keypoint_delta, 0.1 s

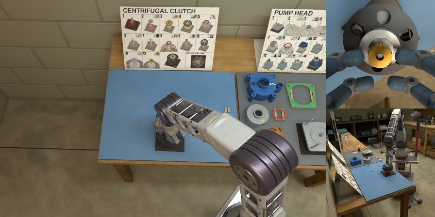R 18 1091 372, -2 100 1, 79 2 -61, 34, tips 18 -26 131, 18 24 131, -18 16 128, -18 -16 129. Base. Camera 1199, 0 92 40, 100 0 0

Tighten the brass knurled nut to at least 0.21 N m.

R500500500496500502504500498t500500500i500501500m500507501r500493501 B500500500
